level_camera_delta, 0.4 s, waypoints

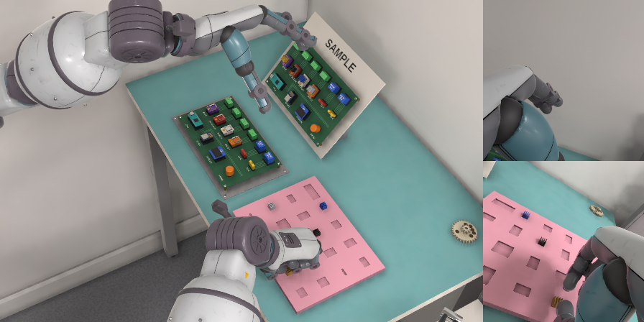R 99 1136 662, 1 100 5, 93 -3 36, 5, tips 24 40 133, 26 77 135, 9 54 93. L 71 722 792, 70 66 -26, -51 21 -84, 119, tips 21 14 152, 30 -130 154, 6 -130 154. Base. Camera 1988, 0 77 64, 100 0 0

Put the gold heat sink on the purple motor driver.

R500524501499499501499t500500500i500500500m500500500 L500500500t500500500i500500500m500500500 B500500500
